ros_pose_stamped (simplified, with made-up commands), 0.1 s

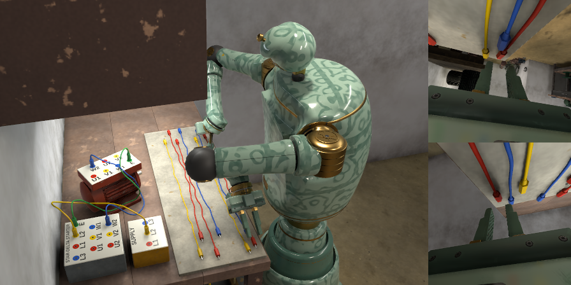R 309 -420 51, 10 -76 -64, 99 13 0, 22. L 230 181 51, -15 75 -64, -98 -20 0, 25. Base. Camera 474 1096 1020, -11 -82 -56, -99 13 0
right_pose: {position: {x: 0.3093, y: -0.4200, z: 0.0512}, orientation: {x: 0.599, y: 0.680, z: -0.279, w: 0.319}}
right_gripper: {position: 0.0222}
left_pose: {position: {x: 0.2302, y: 0.1813, z: 0.0509}, orientation: {x: -0.701, y: 0.572, z: 0.329, w: 0.269}}
left_gripper: {position: 0.0251}
base: {forward: 0.0000, left: 0.0000, turn_left: 0.000}

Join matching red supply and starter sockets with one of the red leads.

right_pose: {position: {x: 0.3093, y: -0.4195, z: 0.0377}, orientation: {x: 0.600, y: 0.681, z: -0.276, w: 0.316}}
right_gripper: {position: 0.0227}
left_pose: {position: {x: 0.2306, y: 0.1805, z: 0.0366}, orientation: {x: -0.702, y: 0.571, z: 0.333, w: 0.267}}
